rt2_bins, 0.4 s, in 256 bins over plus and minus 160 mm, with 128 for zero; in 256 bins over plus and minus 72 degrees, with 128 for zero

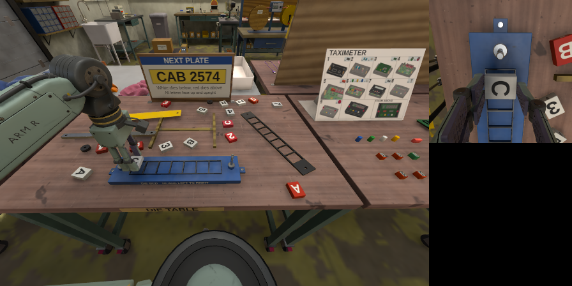R 524 249 68, 0 0 -100, 100 1 0, 46. Base. Head 0 45. Camera 237 0 421, 71 0 -71, 0 -100 0

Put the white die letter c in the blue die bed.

0 128 128 125 128 128 128 181 128 128 128 128 128
